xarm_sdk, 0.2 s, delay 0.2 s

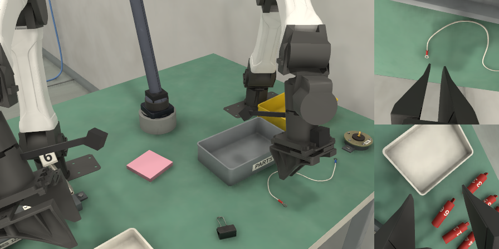R 348 -329 123, 39 14 -91, 89 -32 33, 75. L 381 87 58, 27 -4 -96, -2 100 -4, 19. Camera 753 -386 537, -71 45 -54, 54 84 -1
right.set_servo_cartesian([348.3, -329.5, 123.2, 159.9, -14.2, 75.5])
right.set_gripper_position(850)
left.set_servo_cartesian([381.0, 86.5, 58.5, -177.4, 15.4, -178.4])
left.set_gripper_position(219)

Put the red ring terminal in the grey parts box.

left.set_servo_cartesian([389.2, 78.4, 39.7, -177.8, 15.2, -178.6])
